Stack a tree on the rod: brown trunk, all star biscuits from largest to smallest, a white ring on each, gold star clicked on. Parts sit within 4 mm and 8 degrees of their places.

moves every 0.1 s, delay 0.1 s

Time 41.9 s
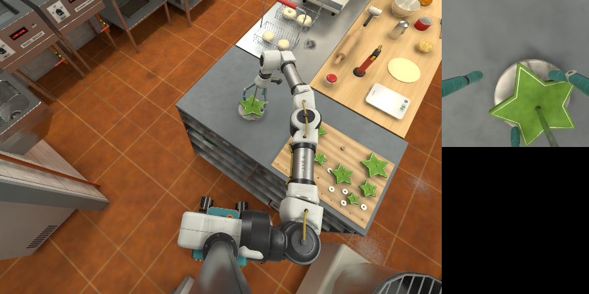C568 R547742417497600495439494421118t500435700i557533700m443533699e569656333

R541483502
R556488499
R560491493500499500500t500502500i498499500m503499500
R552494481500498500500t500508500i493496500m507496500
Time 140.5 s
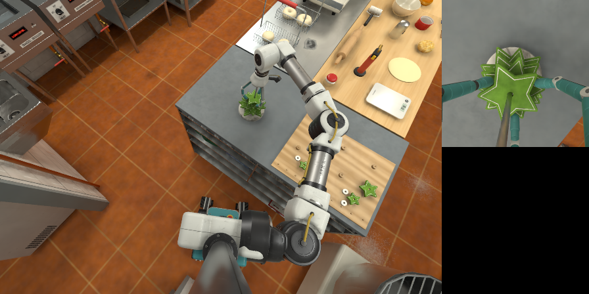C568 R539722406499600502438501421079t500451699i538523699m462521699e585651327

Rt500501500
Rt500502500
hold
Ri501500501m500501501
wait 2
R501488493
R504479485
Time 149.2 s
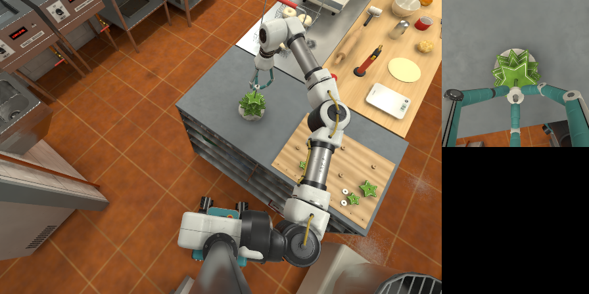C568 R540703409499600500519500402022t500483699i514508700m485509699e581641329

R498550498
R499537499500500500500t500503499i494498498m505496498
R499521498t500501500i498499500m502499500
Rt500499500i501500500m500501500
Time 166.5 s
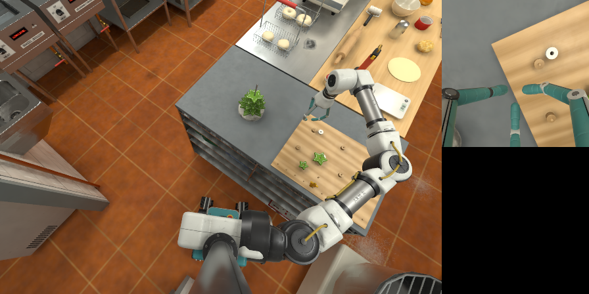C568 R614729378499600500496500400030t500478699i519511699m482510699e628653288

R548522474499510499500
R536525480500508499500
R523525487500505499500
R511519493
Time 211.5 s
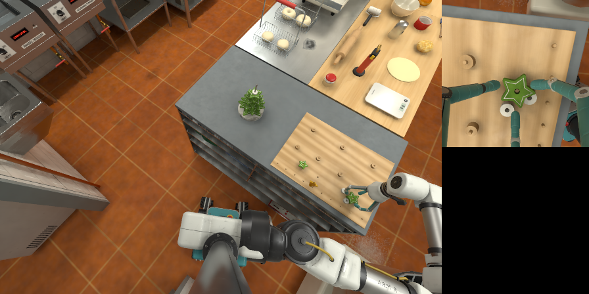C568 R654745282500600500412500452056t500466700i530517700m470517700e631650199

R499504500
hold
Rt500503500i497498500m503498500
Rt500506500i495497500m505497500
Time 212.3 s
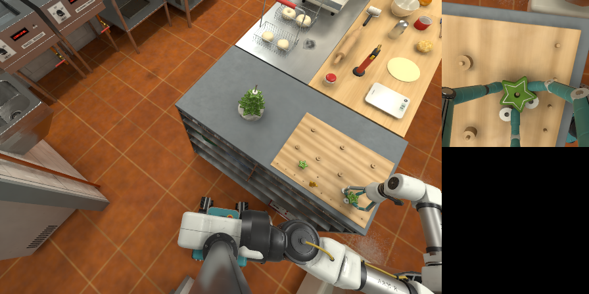C568 R655747283500600500412500452043t500473700i525514700m476514700e631650199

Rt500503499i495497498m503499499
Rt500507497i489493496m507497497
Rt500512497i483490495m512495496
Rt500511497i483489495m513495496
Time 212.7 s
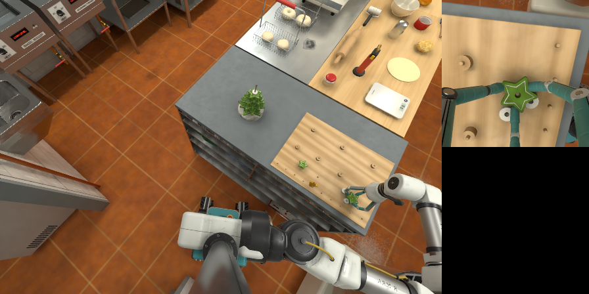C568 R655747283500600500412500452040t500475699i524514700m478512699e631650199

Ri483488495m511497498
Ri485488495m511500498
Rm511501498
Rm511502498
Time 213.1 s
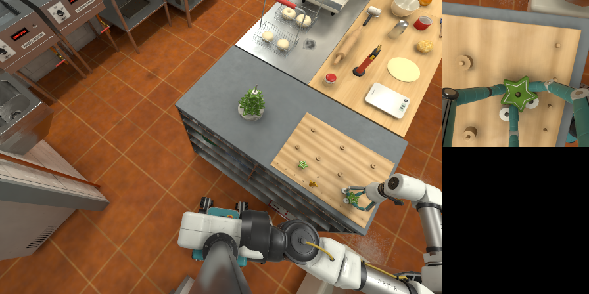C568 R654747283500600500412500452035t500478698i525514700m480508698e631650199

hold
hold
R497486501
R494474504500499500500t500506499i483490495m511502498e500503500
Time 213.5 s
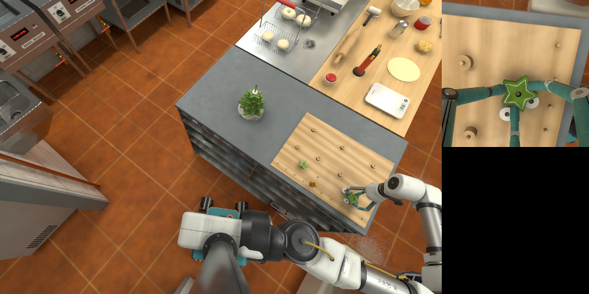C568 R654747283500600500412500452035t500478698i526514700m481510698e631650199

R482468518500497500500
R469470532500495500500
R459473543500493500500
R456475547499493500500
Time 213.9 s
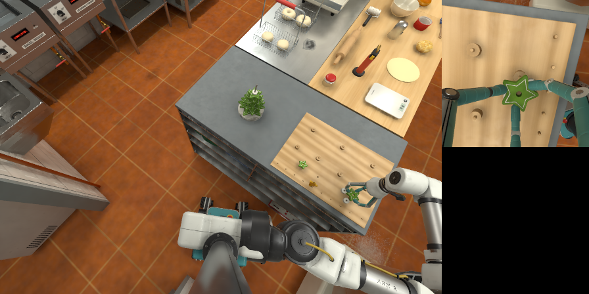C568 R648738290500600500414500449035t500479698i526513700m482511699e633651204

R456475547499493500500
R456476547500493500500t501504499i481491495m510501498
R455476547500493500500
R455476547500493500500
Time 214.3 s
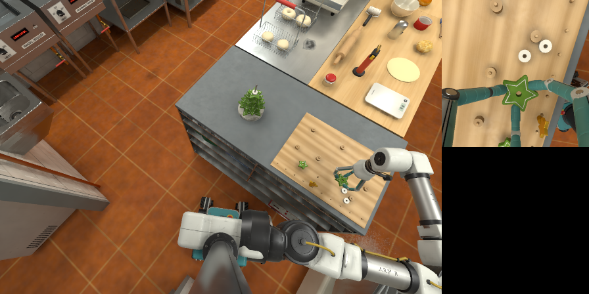C568 R633729306500600499419500442035t500479698i526513700m482511699e638651220

R455476547500493500500
R456476547500493500500
R456476546500493501500
R456475546500493501500t501503499i481492494
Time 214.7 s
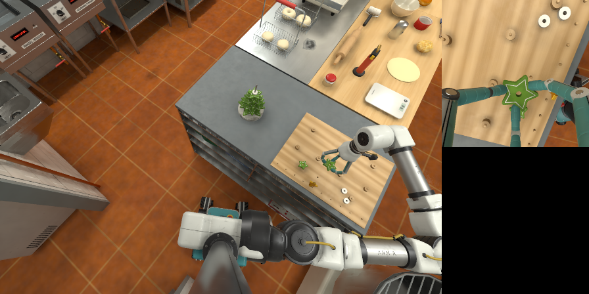C568 R618722322500600499424500435035t500480698i526513700m482511699e641651240

R455476546500493500500
R455476546500493500500
R455476545500493500500
R456475546500493500500
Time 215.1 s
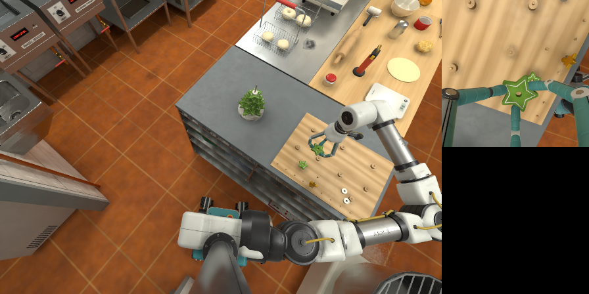C568 R605715337500600498429499430035t500480698i526514700m481511699e639650256

R456475546500493500500
R456476546500493500500t501502500i480493495m511500497
R455476546501493500500t501502500
R455476545501493500500t501502500
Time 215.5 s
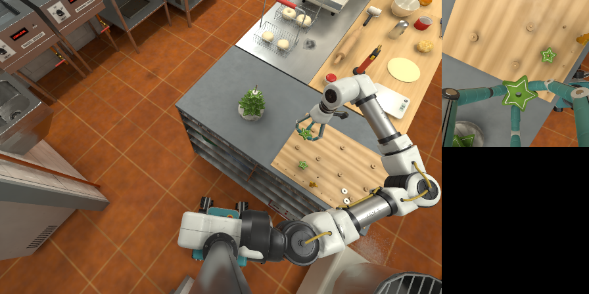C568 R589706355500600498436498423034t500480698i525514700m481511699e631647283

R455475545501493500500t501502499i480493494
R456476545500492500500t501502499m512500497e465477548
R456476546500492499500t501502500
R456476546501493499500t501502500
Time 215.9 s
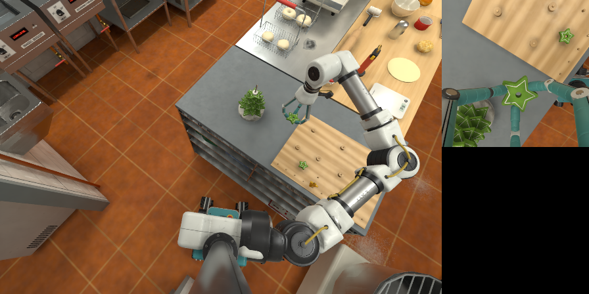C568 R574697371500600497443498418034t500480698i525514699m481511699e619640301

R455477546501494500500t501502500
R455480546501495500500t501502499
R455485547501495500500t501502499
R454490548
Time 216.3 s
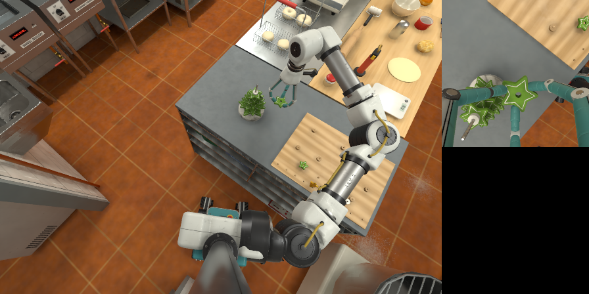C568 R559690387500600497449498414034t500480698i525514699m481511699e602635316

R453495548t501501500
R454499547t501501500
R462507538t501502500
R473513527t501502500
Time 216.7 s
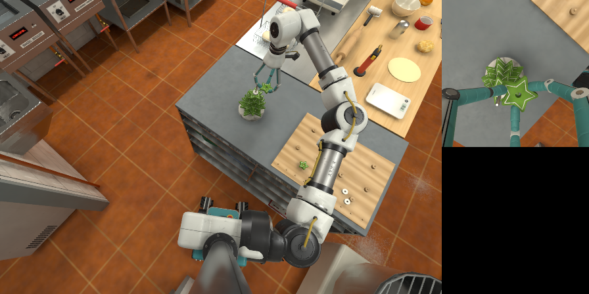C568 R544688404500600497451498413034t500480698i525514699m481511699e580633328

R486512514
Rt501501499i483494495m510501497
Rt501501499
Rm510501498
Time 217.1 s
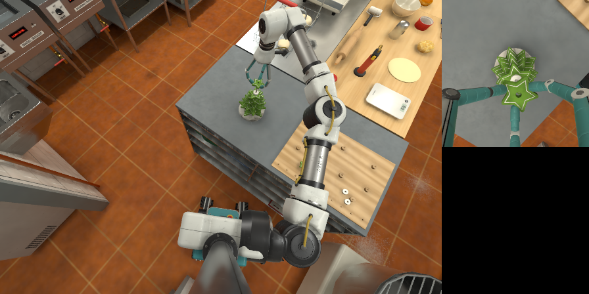C569 R540692409501600498451498413035t500479698i525515699m481511698e575635330

Rt501501500i486494496m507502499
hold
hold
R499501499501500500500i486492497
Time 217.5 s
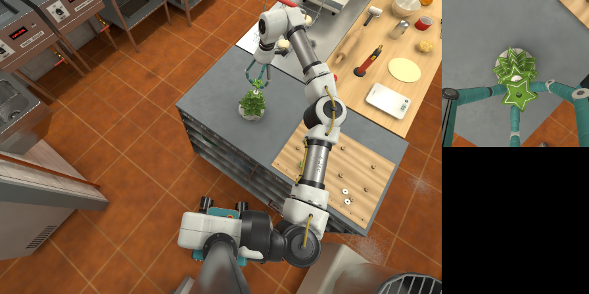C568 R539692409501600498451499413036t500478699i525516699m480511699e575635330

R499504499
R499507499
R499515499
R499526498
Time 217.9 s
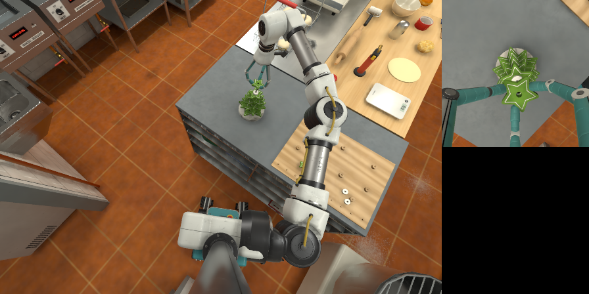C568 R539694410500600499451499413037t500478699i525515700m481511699e576636330

R499533498
R499533499
R498524499t500501499i493496498m503501499
R498513498t500501500i501500500m501500500
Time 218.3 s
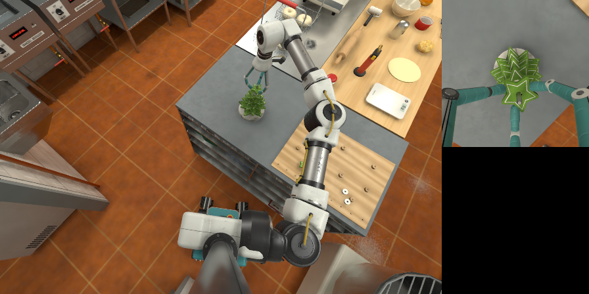C569 R539704410500600499451499413037t500478699i525515700m481511699e578641330

Rt500499500m499501500
Rt500498500i501501500m498501500
Rt500497500i501501500m498502500
Rt500497500i502501500m498502500
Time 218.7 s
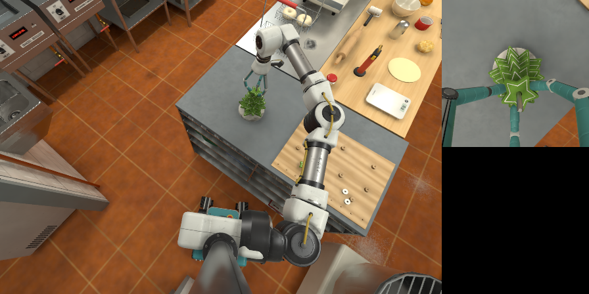C568 R539707409500600499451499413040t500477699i527516700m479511699e578643330

Rt500490501i506503500m492505501
Ri505502500m492505501
Rt500493500i501500499
hold
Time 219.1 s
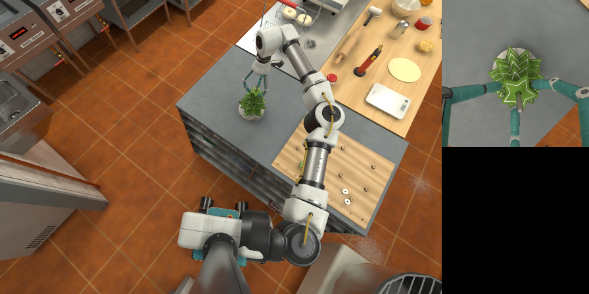C568 R539707409500600499451499413057t500466699i533519700m471516699e578643330

Rt500499500i499499500m499501500
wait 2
R501489494
R506479488
R516477472
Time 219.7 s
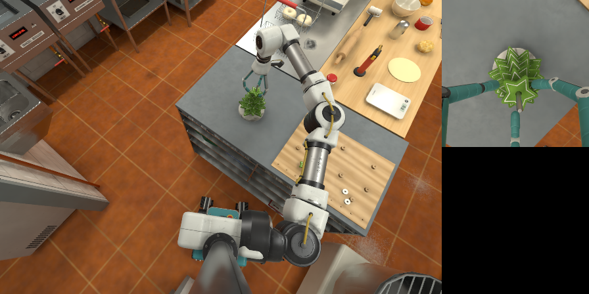C569 R540707409500600499451499413058t500464699i531518700m470517700e579642330

R525484457500499499500t500502500i497499500m503499500
R534494448500498500500t500508500i492496500m507496500
R538502447500497500500t500501500i498499500m502499500
R541508448499495500500t500505499i493495498m507496498
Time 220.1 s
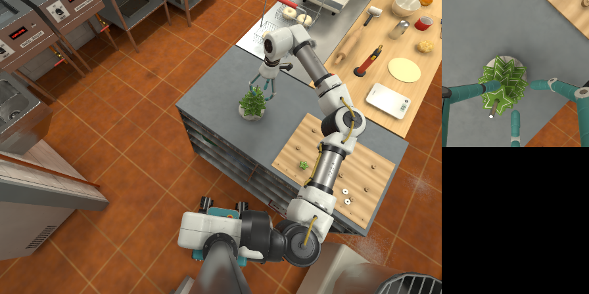C568 R549701395501600500453501412048t500470699i526515700m474515700e600641319

R542512450499494500500t500502500i498498500m502499500
R543513451499494500500t500504500i496498500m503498500
R543514452499494500500t500503501i498499501m502499501
R543514452499493500500t500501500m501499500e543508451
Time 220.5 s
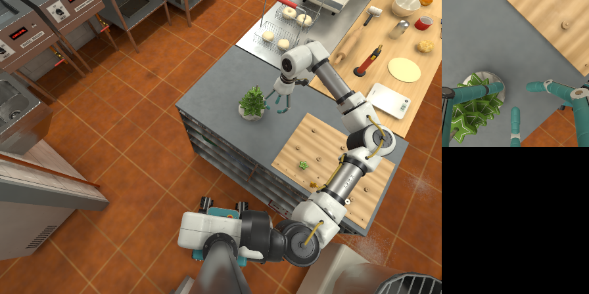C568 R564705378501600501458501409040t500473699i522513699m477513699e617644304

R543515452499493500500t500505499i493496498m506496498e538507451
R543514452499493500500t500502500i499500500m501500500
R543514452499494500500t500503500i497498499m503498500
R543514452499494500500t500499501i503502501m498501501
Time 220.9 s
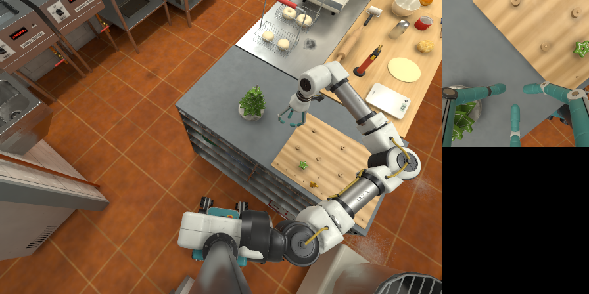C568 R579711362501600500466501406032t500476699i519511699m481511699e630647286

R543514453499494500500m498501501
R543514452499493500500
R544514452499493500500
R544514452500493500500
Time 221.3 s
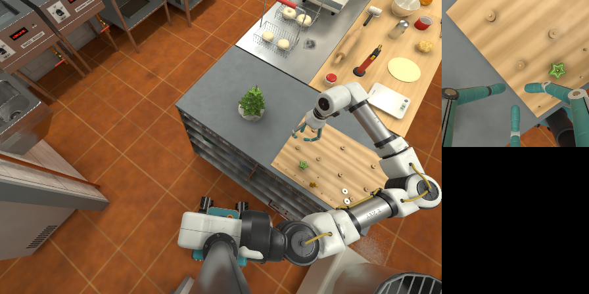C568 R594717346501600500474500404035t500476700i521512699m479512700e638650266

R543514453500494500500
R543514453500494500500
R543514453499494500500
R543514452499494500500
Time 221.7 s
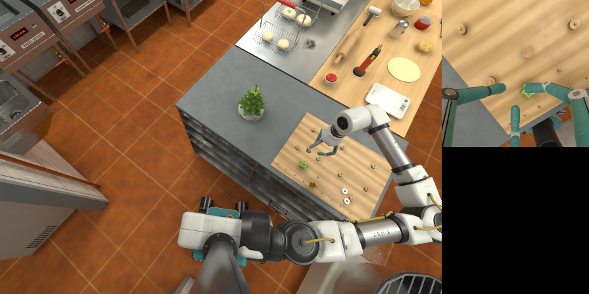C568 R608721332500600500480500402035t500476700i521512699m479512700e641651249

R543514452499494500500
R543514452500493500500
R544514452500493500500e492500444
R544514452500493500500e490500445
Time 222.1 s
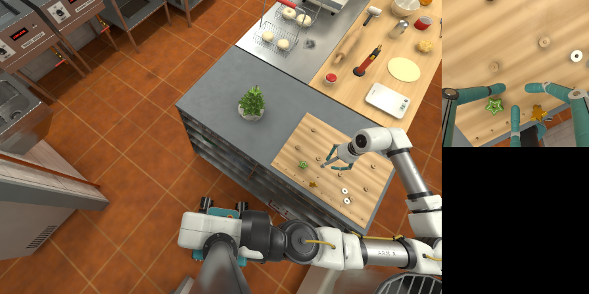C568 R623727316500600500488500401035t500476700i521512699m479512700e640650229

R543514453500494500500e488501450
R542515454500494499500
R540519456500494499500
R531523466
